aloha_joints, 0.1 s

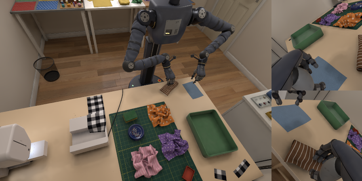R joints 47 30 -99 127 4 -86 85, 338 -17 797, 2 1 -100, 95 30 2, 24, tips 15 28 124, 21 66 125, 4 68 125, -12 69 122, -27 71 109. L joints 42 71 -87 130 0 -37 83, 395 182 828, 11 -24 -96, -94 30 -18, 25, tips 15 -19 124, 15 -75 125, 6 -43 74, -10 -40 66, -22 -39 60. Torso joints 710. Base. Camera 954 -574 1677, -54 23 -81, 28 96 8
[0.732, 1.239, -1.525, 2.274, 0.005, -0.652, 1.453, 0.26, 0.015, -0.019, 0.124, 0.015, -0.075, 0.125, 0.006, -0.043, 0.074, -0.010, -0.040, 0.066, -0.022, -0.039, 0.060, 0.815, 0.522, -1.733, 2.222, 0.062, -1.492, 1.484, 0.25, 0.015, 0.028, 0.124, 0.021, 0.066, 0.125, 0.004, 0.068, 0.125, -0.012, 0.069, 0.122, -0.027, 0.071, 0.109, 0.710, 0.000, 0.000, 0.000]

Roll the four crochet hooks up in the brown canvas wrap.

[0.733, 1.240, -1.525, 2.276, 0.007, -0.652, 1.452, 0.26, 0.015, -0.019, 0.124, 0.015, -0.075, 0.125, 0.007, -0.044, 0.075, -0.010, -0.040, 0.066, -0.021, -0.039, 0.059, 0.810, 0.563, -1.790, 2.243, -0.055, -1.445, 1.504, 0.29, 0.015, 0.025, 0.125, 0.021, 0.068, 0.125, 0.004, 0.068, 0.126, -0.012, 0.069, 0.121, -0.028, 0.071, 0.109, 0.710, 0.000, 0.000, 0.000]
